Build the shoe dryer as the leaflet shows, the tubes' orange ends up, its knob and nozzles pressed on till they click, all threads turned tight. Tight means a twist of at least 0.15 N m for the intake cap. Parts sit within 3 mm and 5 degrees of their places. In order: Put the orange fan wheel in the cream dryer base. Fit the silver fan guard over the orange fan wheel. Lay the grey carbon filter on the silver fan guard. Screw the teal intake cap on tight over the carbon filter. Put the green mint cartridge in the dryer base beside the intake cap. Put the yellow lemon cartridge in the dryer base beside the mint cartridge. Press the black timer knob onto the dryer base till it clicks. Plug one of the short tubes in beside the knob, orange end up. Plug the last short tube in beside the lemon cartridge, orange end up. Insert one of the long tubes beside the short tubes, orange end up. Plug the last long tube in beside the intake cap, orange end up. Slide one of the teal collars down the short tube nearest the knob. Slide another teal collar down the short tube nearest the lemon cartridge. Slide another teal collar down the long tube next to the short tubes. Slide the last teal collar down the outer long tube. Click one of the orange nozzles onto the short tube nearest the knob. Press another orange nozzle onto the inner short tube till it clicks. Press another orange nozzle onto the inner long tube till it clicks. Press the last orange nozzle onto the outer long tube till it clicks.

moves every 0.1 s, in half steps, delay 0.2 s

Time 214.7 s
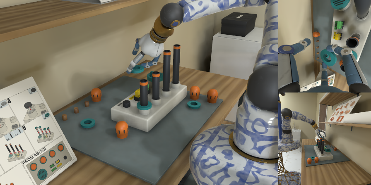C527 R501595504457579544533560427066t500449647i511508646m448529647e605531478

R567492476502474506500
R546506484501478504500
R528516491500482503500
R512518496498488501500
R504514499498494501500
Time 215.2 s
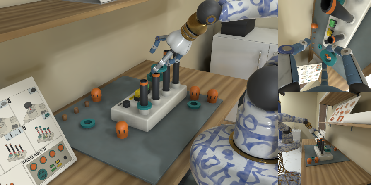C527 R518592497444575534547563439066t500449647i511508646m448529647e633542467

R501508502
hold
R500500500
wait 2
R495502516499500498500
R490504536498500497500
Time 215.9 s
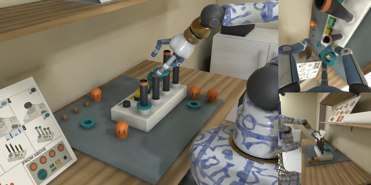C527 R519595497442575531550563440066t500449647i511508646m448529647e637547467

R487504545495500496500
R487504545495500496500
R489504539496500498500
R492506529497500500500
R495512519499500498500
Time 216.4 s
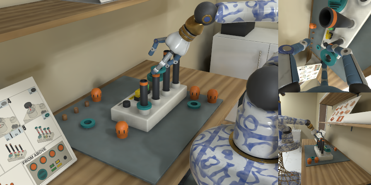C527 R516596505443578528551560438066t500449647i511508646m448529647e632548472

R497520510
R498524501
R500524500e502514506
R500522500
R500522500
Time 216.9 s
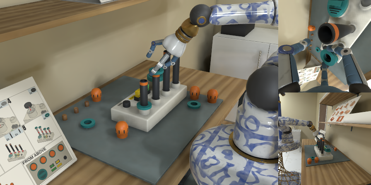C527 R515601510444579527552558438066t500449647i511508646m448529647e630550475

R502532499
R502544499
R500562500e503530510
R500574500e498538514
R500566500e500538513
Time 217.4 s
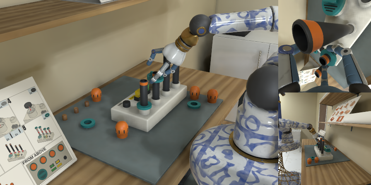C527 R515609510444578527552558438066t500449647i511508646m448529647e630553476

R500550497e497528510
R500532497
R500520500
hold
hold
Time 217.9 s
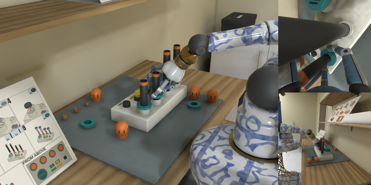C527 R515625510444578527552558438066t500449647i511508646m448529647e630562479

hold
hold
Ri504502499m495503500
Rm493504499
Ri504502499m492505499
Ri506503500m495503499
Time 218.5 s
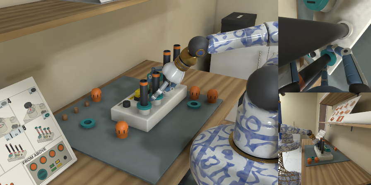C527 R515626510444579527552558438067t500449647i512508645m447530647e629562479

Ri504502501m500501500
Ri503500502m502499500
hold
Ri500499501m502499500
hold
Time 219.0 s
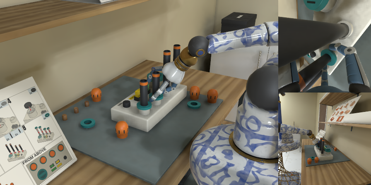C527 R515626510444579527552558438076t500449647i519511646m442533646e629562479

hold
R517488492499502498500
R535478480499506496500
R557478466501512484500e524456466
R570486456502516473500e516440465
R575496462501522472500e509438465
R571504480500526477500e504452472
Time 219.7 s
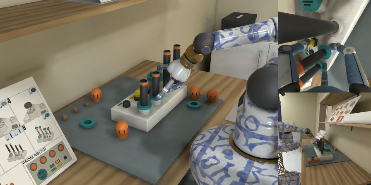C527 R523623506450581529552556435075t500449647i518511646m443533646e633557474

R569512507499536486500e506470478
R567516531498548494500e507490487
R564518547498554501500e511506491
R556520553502554506500e513516497
R549522550505552509500e505522504
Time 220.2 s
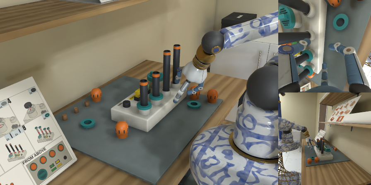C527 R543624504475588541538548421075t500449647i518511646m443533646e636546467

R544526544507552509500e505526509
R537528532509548508500e499532516
R529530521512546506500e496536524
R520534510514542505500
R513534500515536503500
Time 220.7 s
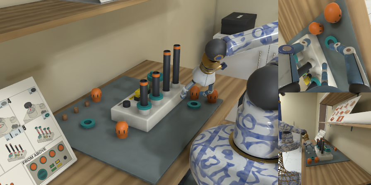C527 R557631517491584553492552415075t500449647i518511646m443532646e639553468

R509530498515530503500
R506524498512524503500
R504516499508516501500e485528519
R503508500504510499500
R500504500
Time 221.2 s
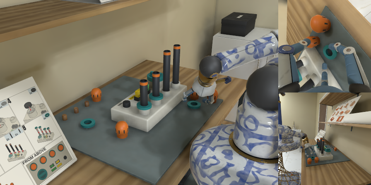C527 R561639519506577564464561430075t500449647i518511646m443533646e634563475

hold
hold
hold
hold
R500508510
R501516517
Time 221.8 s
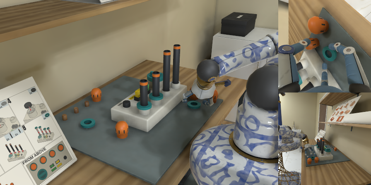C527 R562640519509575565461563433075t500449647i518511646m443533646e633565477

R500520513
R500520503
R499514498
hold
R500500500
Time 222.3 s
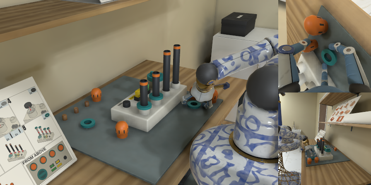C527 R562645521509575565461563432075t500449647i518511646m443533646e632567478

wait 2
Ri496497500m510494501
R500500500
Ri496498500m510495501
Ri497499500m510495500
Ri494499499m510495500
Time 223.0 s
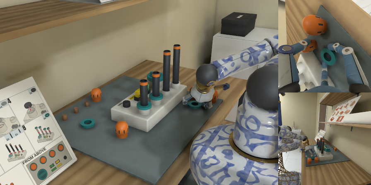C527 R562645521509575565461563433067t500449647i516508647m451528647e632568478

Ri493500499
Ri491501498
Ri489502497
Ri487502496
hold
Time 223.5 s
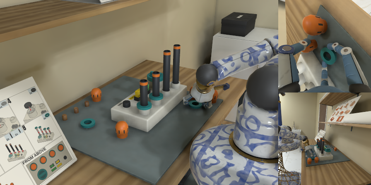C527 R562645521509575565461563432065t500449647i516507648m453526647e632568478

hold
R498478501500498500500e505492494
R495452504500494500500e512472486
R488426507500486500500e508446478
R475408510500478497500e509434475
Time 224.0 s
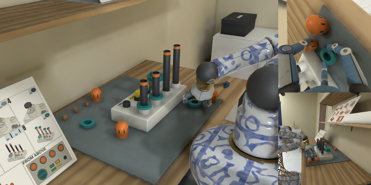C527 R561642521508576565462563432065t500449647i514508648m451527647e632567478

R467398503499472498500e507430467
R463394491499468498500e512432460
R462392477500468500500e514440456
R461394467501470502500e518452455
R456396463501468504500e514462459
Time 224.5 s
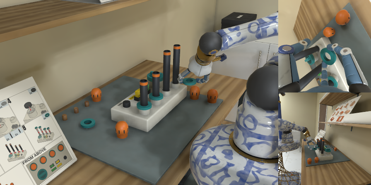C527 R553615521494576565481563425065t500449647i514508647m451527647e635549470

R450400465501468504500e506472472
R438408479501470502500e490480497
R429420494501470502500
R434440503501474502500
R446458506501480502500
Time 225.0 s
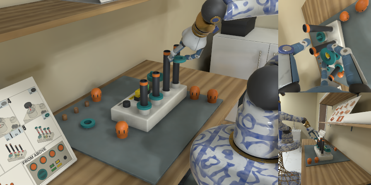C527 R538588512474575561502563423065t500449647i514508647m451527647e636539462

R464476505501486502500
R481492505500492500500
R492498503500496500500
hold
hold
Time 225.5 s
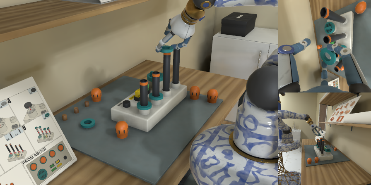C527 R527580513465575556513563424065t500449647i514508647m451527647e630537467

hold
hold
R502500516
R507502535
R510504543
R510504543
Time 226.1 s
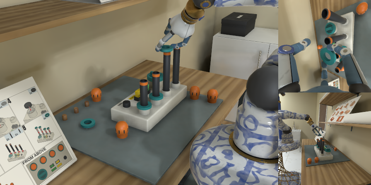C527 R527580516465575556513563424065t500449647i514508647m451527647e630537467

R510504535e503518510
R506506528500500500500
R503512518
R502520506500500500500
R501522502
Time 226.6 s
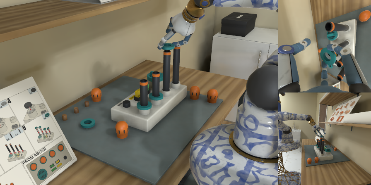C527 R529582526465575556514563424065t500449647i514508647m451527647e630541470

R500522500
R499522498
R499522498
R500530500
R500540500e502520509
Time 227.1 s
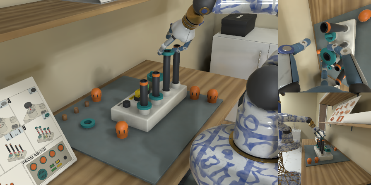C527 R529588526465575556514563424065t500449647i514508647m451527647e631543471

R500556500e503530513
R500572500e502534516
R499580498e501538517
R500578500e502540516
R502578499e498544517
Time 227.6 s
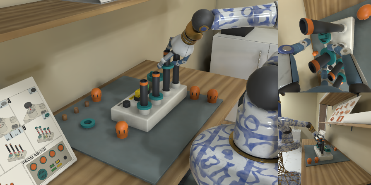C527 R529603526465575556513563424065t500449647i514508647m451527647e631550474

R500572497e499544516
R499558498
R500542500
R500526500
R502516499
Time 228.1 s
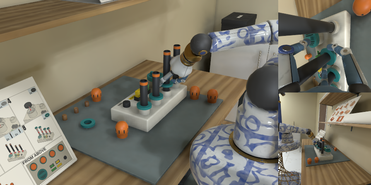C527 R529623526465575556513563424065t500449647i514508647m451527647e631561478

hold
hold
hold
hold
Ri504503500m494504500
Rm492505499
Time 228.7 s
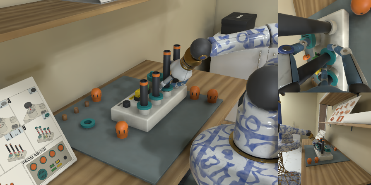C527 R529626526465575556513563424065t500449647i514508647m451527647e631563478

Rm490506498
Ri504501500m493504499
Ri501500499m498501500
Rm502500500
hold
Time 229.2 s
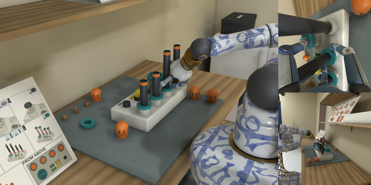C527 R529625526465575556513563424077t500449647i518510647m441533646e631563478

Rm502500500
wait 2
R509486485
R521468471499502498500e517478479
R533440461499506496500e524454466
R542418463498508491500e521432456
R545406467499508488500e518422448
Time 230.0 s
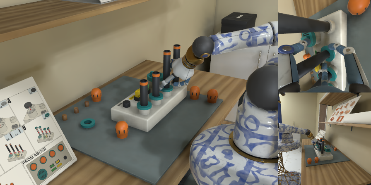C527 R532622523466575556513563423075t500449647i518510646m444533646e633561476

R542404473500508487500e511426449
R524414476500508487500
R502428480499510488500
R470444480498512491500
R443458479499516493500
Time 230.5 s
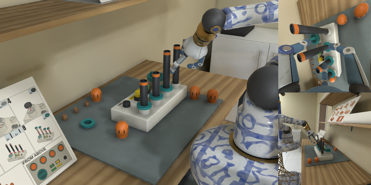C527 R543598514478578558513562423075t500449647i518510646m444533646e637542463

R417476478499518496500
R400490479498518497500e375452544
R396500480497516500500
R397508481498516501500
R401514480500516503500
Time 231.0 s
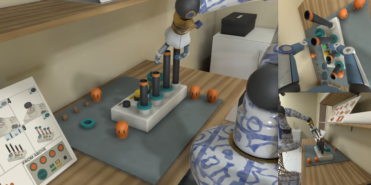C527 R526589508491580560505560420075t500449647i518510646m444533646e612525470

R404520481500516503500e383504522
R406528480500518503500e383518522
R408536476501518504500e381526516
R407544471501520504500e381534509
R410554469501522504500e381544504
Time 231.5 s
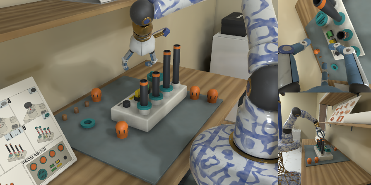C527 R499594503501580559490559420075t500449647i518510646m444533646e577524477

R411566467502524506500e384554497
R413576463505526506500e383564490
R421584460505526506500e390572482
R428588460506526508500e398576473
R433592463508526507500e405580465
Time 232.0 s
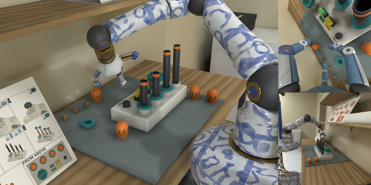C527 R474610494512579560470560426075t500449647i518510646m444533646e543537477

R440588468508524507500e413580459
R454574477506520505500e436570463
R469560486504518505500
R482542493504512505500
R493526501504506502500
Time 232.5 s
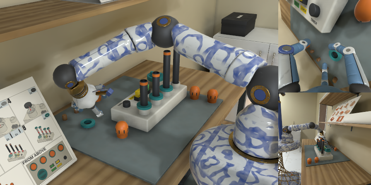C527 R458633485523576561450563440075t500449647i518510646m444533646e518559467

R498512501501502502500
hold
hold
hold
hold
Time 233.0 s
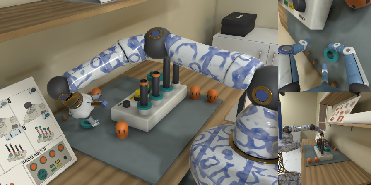C527 R455640485526575561445563445075t500449647i518510646m444533646e514564464

R500512503
R498522504
R500522503
R500516500
R500510500
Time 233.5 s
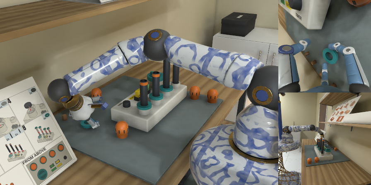C527 R455643485526575561445563445075t500449647i518510646m444533646e514566463

hold
hold
hold
Ri496498500m510494501
hold
Ri496498500m510494501
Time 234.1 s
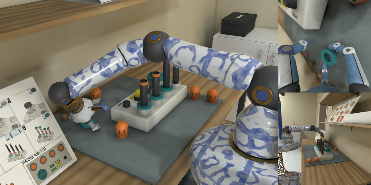C527 R455645485526575561445563445074t500449647i518510646m444533646e513567463

Rm510494500
R500500500i495499499m510494500
Ri493499499m510495500
Ri491501498m510495499
Ri489502497m510496499
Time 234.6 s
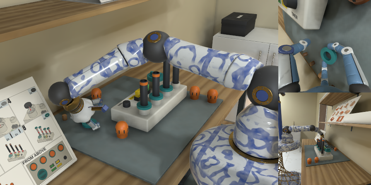C527 R455645485525575561445563445065t500449647i517507648m453526647e513567463

Ri488502495
hold
hold
R503482500500498500500
R507462502500494500500e515474513
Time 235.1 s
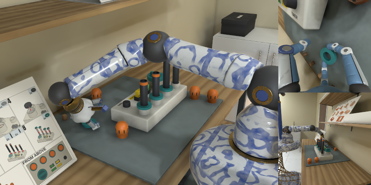C527 R455645485526575561445563445064t500449647i515507647m453526647e513567463

R521444511499488498500e534454527
R536430520499484498500e548438536
R551422526498480497500e567426541
R563418532498478497500e583420542
R569416537498478497500e594420536
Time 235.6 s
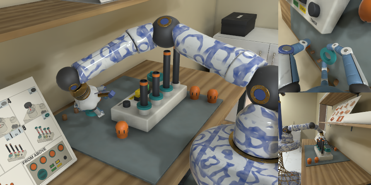C527 R461631488519576563452563439064t500449647i515507647m452526647e520557469

R572416540495478496500e600424528
R572420543495478496500e604432520
R571424546496478495500e607436511
R570426547496480495500e605444502
R569428550496480495500e609452497
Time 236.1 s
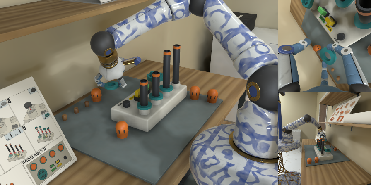C527 R479609499507577563468562428064t500449647i515507647m452526647e547536478

R570432552496478495500e609460491
R566436550496478498500e606470486
R569438550497478500500e607478485
R574442549499478498500e605488482
R578450548500478500500e607498481
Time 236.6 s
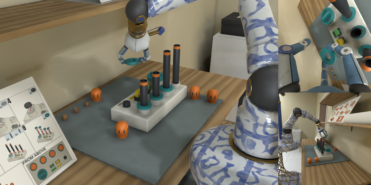C527 R498590513496579561487560421064t500449647i515507647m452526647e578523476

R583456545500478503500e611510480
R587464541501478504500e616522476
R592474537505478506500e618536472
R591484533506478508500e615548472
R585494528505480509500e604556470
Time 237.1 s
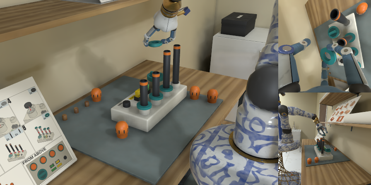C527 R520578525481579558503560420064t500449647i515507647m452526647e609524471

R564506521505482506500
R541514514502486503500
R522516508501492502500
R508514504501496502500
R501508502500498500500
